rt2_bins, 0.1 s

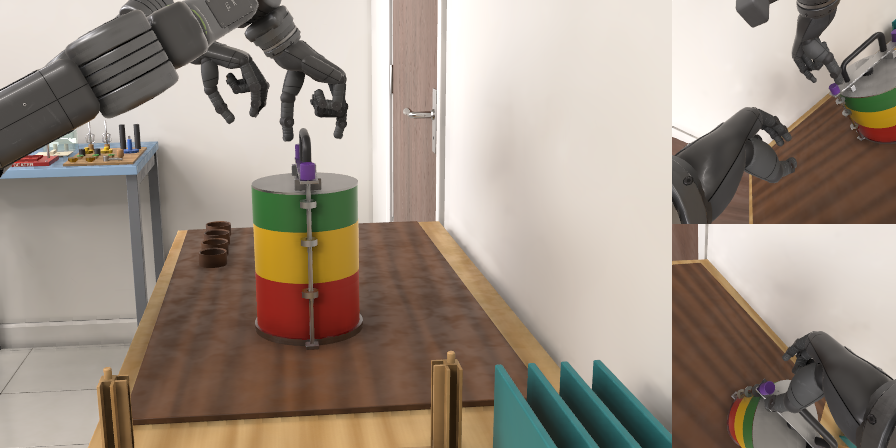R 584 113 285, -2 1 -100, 97 26 -2, 44, tips 16 4 125, 15 82 126, 6 43 74, -10 40 66, -21 39 59. L 471 264 300, 25 -4 -97, -95 16 -25, 26, tips 15 -26 124, 23 -68 125, 6 -67 125, -10 -40 67, -21 -39 59. Base. Camera 494 -1175 456, 9 97 -24, 100 -10 -2

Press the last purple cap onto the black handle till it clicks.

0 115 121 136 128 128 128 133 127 134 129 128 128 128 128 128 128 128 128 128 128 128 128 127 128 128 128 128 128 185 128 128 128 128 128 128 128 128 128 128 128 128 128 128 128 128 128 128
